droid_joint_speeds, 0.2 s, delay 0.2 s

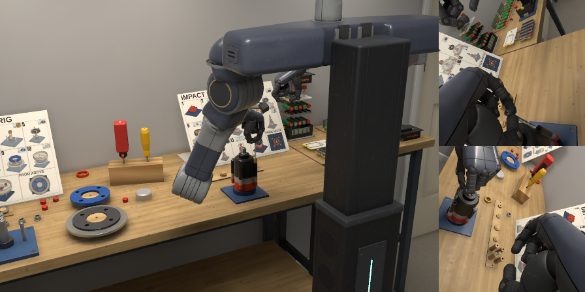R joints 57 91 -89 86 118 -66 -48, 501 -196 274, -2 0 -100, 31 95 -1, 6, tips 17 32 107, 18 63 108, 7 43 74, -10 40 66, -21 39 59. L joints 24 29 -58 111 36 -81 -9, 414 -25 188, 6 -9 -99, -53 84 -11, 0, tips 18 -37 106, 20 -51 108, 7 -45 64, -10 -43 57, -22 -42 51. Torso joints 669. Base. Camera -891 692 743, 85 -39 -36, -42 -91 -2

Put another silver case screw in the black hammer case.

[0.00, 0.00, 0.00, 0.00, 0.00, 0.00, 0.00, 0.93, 0.000, 0.000, 0.000, 0.000, 0.000, 0.000, 0.000, 0.000, 0.000, 0.000, 0.000, 0.000, 0.000, 0.000, 0.000, 0.05, -0.12, -0.04, -0.07, -0.06, 0.10, -0.12, 1.00, 0.000, 0.000, 0.000, 0.000, 0.000, 0.000, 0.000, 0.000, 0.000, 0.000, 0.000, 0.000, 0.000, 0.000, 0.000, 0.000, 0.000, 0.000, 0.00]
